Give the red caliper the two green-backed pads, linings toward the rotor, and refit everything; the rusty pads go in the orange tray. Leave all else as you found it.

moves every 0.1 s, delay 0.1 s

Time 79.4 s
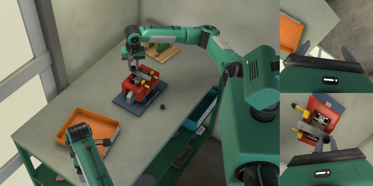C549 R494815569500600501404500471024e584777585 L451807424500600500495500400110e497764344

R500498500501444500500
R500498499501445499500
R500498499501445500500
R500498499501445500500
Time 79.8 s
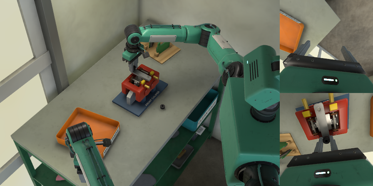C549 R494815569500600500458500409024e584775586 L451807424500600500495500400110e497764344

R500498499501445500500
R500498499501444500500
R500498499501445500500
R499498499501445500500
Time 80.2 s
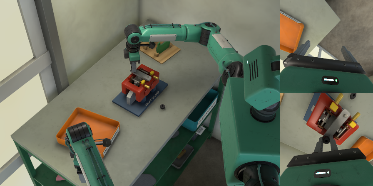C549 R494815569500600500539500408024e584773586 L451807424500600500495500400110e497764344

R499498499501444500500
R499498498501445500500
R500498498501445500500
R500498498501444501500
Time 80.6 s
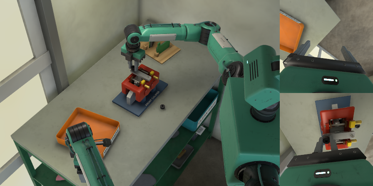C549 R494815569501600500590499457024e584773587 L451807424500600500495500400110e497764344

R500498498501444501500
R500498498501445500500
R500498498501445500500
R500498498500444500500
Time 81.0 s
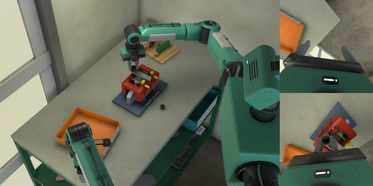C549 R494815569501600501588499548024e584771587 L451807424500600500495500400110e497764344

R500498498500444500500
R500498498500445500500
R500498498500445500500
R501498498500449500500
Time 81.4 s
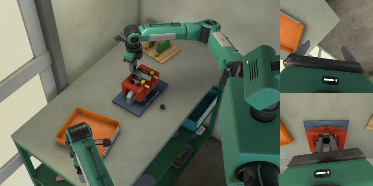C549 R494815569501600501523499597024e584770587 L451807424500600500495500400110e497764344

R501498499500468500500
R501498499500488500500
hold
hold
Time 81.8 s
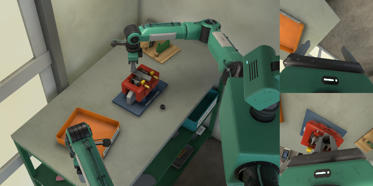C549 R494815569501600501494499600024e584770587 L451807424500600500495500400110e497764344

R500498499500501500510
R501498499500501500509
R501499499501504500500
R501499499501523500500
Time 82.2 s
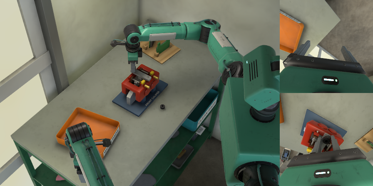C549 R494815569501600501495499600033e584770587 L450807424500600500495500400110e497764344

R501499498500544501500
R501499499500553501500
R502499499500555500500e499500500
R502499499500555500500
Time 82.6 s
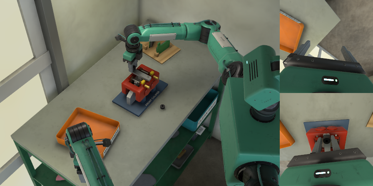C549 R494815569501600501564499576033e584770587 L451807424500600500495500400110e497764344

R501498499500555501500
R501499499500556501500
R501499499500556500500
R501499499500555500500
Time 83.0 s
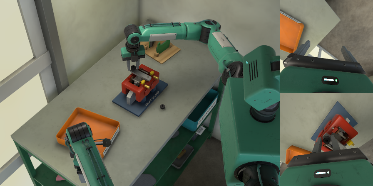C549 R494815569501600501600499503033e584771587 L451807424500600500495500400110e497764344

R501498499500555501500
R501498499500555501500
R502499499500555500500
R501499499500556500500
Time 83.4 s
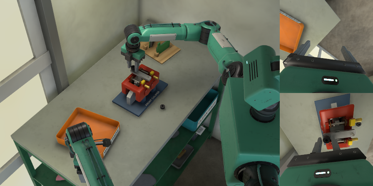C549 R494815569500600501570501428033e584772587 L451807424500600500495500400110e497764344

R501499499500556500500
R501499499499555501500
R501499499500555501500
R502499499500555500500
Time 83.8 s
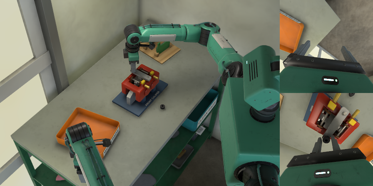C549 R494815569500600501503501400033e584774586 L450807424500600500495500400110e497764344

R501499498500555500500
R501499499500555501500
R501499499500555501500
R501498499500555500500
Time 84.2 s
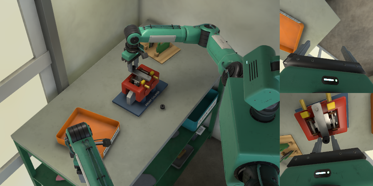C549 R494815569500600501428501430033e584776586 L450807424500600500495500400110e497764344

R501499499500555500500e496505498
R501499499500555501500
R502498499500556501500
R502499499500556500500
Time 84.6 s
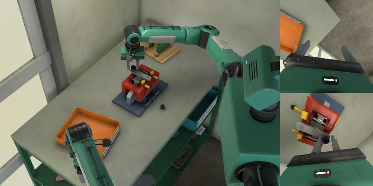C549 R494815569500600501400500507033e583777585 L450807424500600500495500400110e497765344

R501499499500555500500
R501499499500555501500
R501499499500551501500
R501499499500532500500
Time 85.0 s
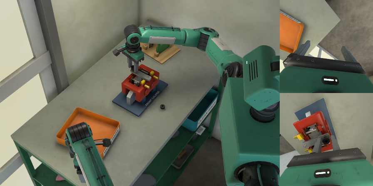C549 R494815569500600501445499583033e583781584 L450807424500600500495500400110e497764344

R501499499500512500500
hold
R501498499500499500467
hold
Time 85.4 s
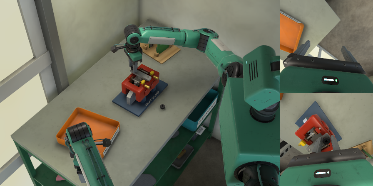C549 R494815569501600501453500589024e583782584 L451807424500600500495500400110e497764344

hold
hold
R501499499500496500500
R501498499500477500500
R501498499500457500500
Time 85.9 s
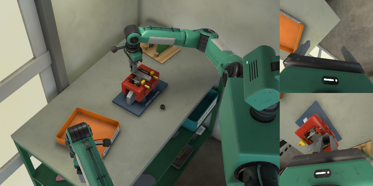C549 R494815569501600501447500585023e583781584 L451807424500600500495500400110e497764344

R501498499500447500500
R501498500500445500500
R501498500500445500500
R501498500501444500500
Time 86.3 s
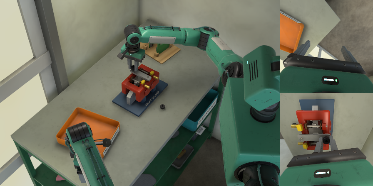C549 R494815568501600501403500523023e583778585 L451807424500600500495500400110e497764344

R501498499501444500500
R500498500500445500500
R500498500500445500500
R500498500500445500500
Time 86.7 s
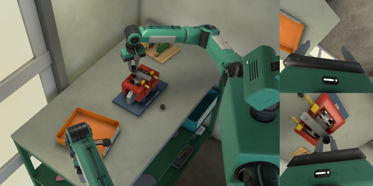C549 R494815569501600501418501442023e584776586 L451807424500600500495500400110e497764344

R500498499500445500500
R500498499500445500500
R500498499501445501500
R500498499500445501500
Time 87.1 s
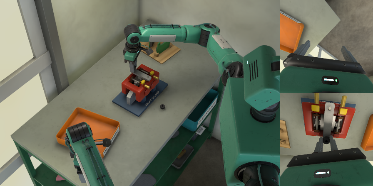C549 R494815569501600501488501401023e584774586 L451807424500600500495500400110e497764344

R500498499500444500500
R500498499500444500500
R500498498500445500500
R500498498500445500500
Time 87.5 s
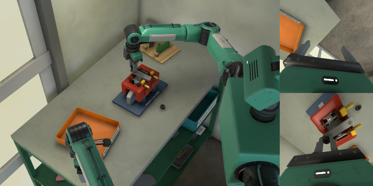C549 R494815569501600501566500425023e584773586 L451807424500600500495500400110e497765344

R500498498500445501500
R500498498500445501500
R500498498500444500500
R500498498500444500500
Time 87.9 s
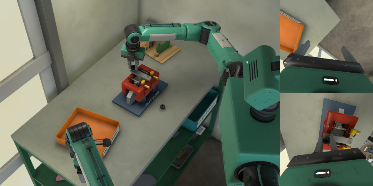C549 R494815569500600501599500487023e584772587 L451807424500600500495500400110e497765344

R500498498500445500500
R500498498500445500500
R501498498500445500500
R501498498500445500500
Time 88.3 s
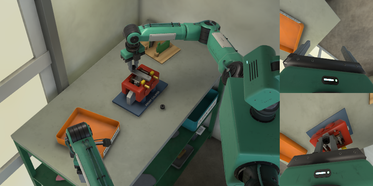C549 R494814569501600501568498573023e584771587 L451807424500600500495500400110e497765344

R501498499500445500500
R501498499500448500500
R501498499500468500500
R501499499500489500500
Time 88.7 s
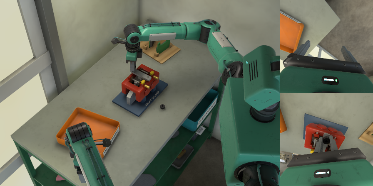C549 R494814569501600501504499600023e584770587 L450807424500600500495500400110e497764344

R501499499
hold
hold
R501495499
R501492499
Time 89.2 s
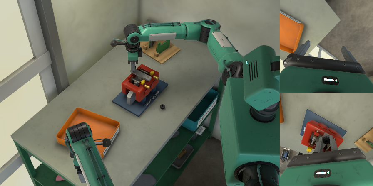C549 R494814569501600501494499600023e584770587 L451807424500600500495500400110e497764344

R501491499
R501491498
R499490496
R496489494500503500500
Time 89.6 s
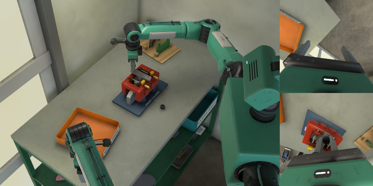C549 R494811569501600501495499600023e583770587 L451807424500600500495500400110e497764344

R497492495500521500500e491502498
R499497497500540501500
R501498499500549501500
R502499499500551500500
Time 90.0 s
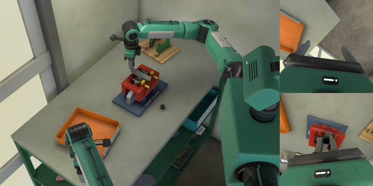C549 R492809567500600501525499597023e581770587 L450808424500600500495500400110e497765344

R501499499500551500500
R501499499500550500500
R501499498500550500500
R501499498500551501500
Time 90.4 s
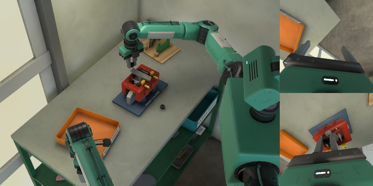C549 R492809567501600501585499552023e581771586 L451807424500600500495500400110e497765344

R501498499500551501500
R502498500500550500500
R502499499500551500500
R501499499500551500500
